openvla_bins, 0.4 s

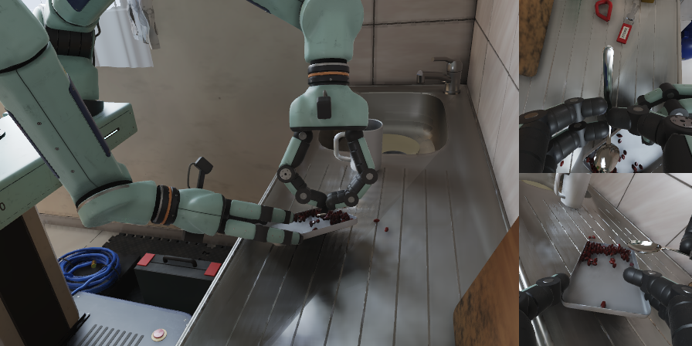R 24 87 730, 89 20 42, 42 0 -91, 86, tips 0 -59 177, 15 32 177, -15 66 177. L 102 49 629, 1 100 8, -99 0 17, 0, tips 0 12 159, 15 -7 160, -15 -7 159. Camera 469, -11 -88 -47

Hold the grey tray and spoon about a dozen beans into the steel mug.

129 130 128 150 124 134 119 128 128 128 128 128 128 128 128 128 128 128 128 128 128 128 1 128 128 128 128 128 128 128 128 128
